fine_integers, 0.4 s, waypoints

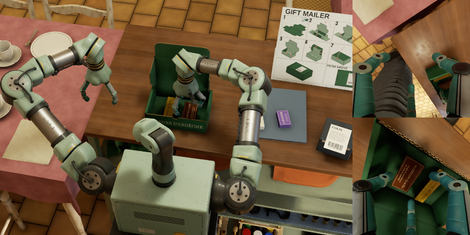R 516 22 67, 0 0 -100, 1 100 0, 86, tips 0 -51 147, 44 26 147, -44 25 147. L 435 320 173, 0 -1 -100, 100 0 0, 99, tips 0 58 147, 50 -29 147, -50 -29 147. Base. Camera -684 -191 1555, 60 13 -79, 18 -98 -3
51638,2220,6720,148,31403,-29,8610,0,-5126,14680,4411,2584,14700,-4391,2550,14666,43514,31959,17337,22165,22198,-76,9949,0,5760,14698,5028,-2932,14688,-4969,-2879,14670,0,0,0

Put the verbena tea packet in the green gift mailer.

46431,-3599,10511,11,31408,-40,8633,0,-5107,14680,4505,2596,14658,-4387,2552,14691,43482,31957,17336,22162,22198,-70,9954,0,5689,14709,5017,-2933,14695,-4985,-2818,14700,21,-24,1
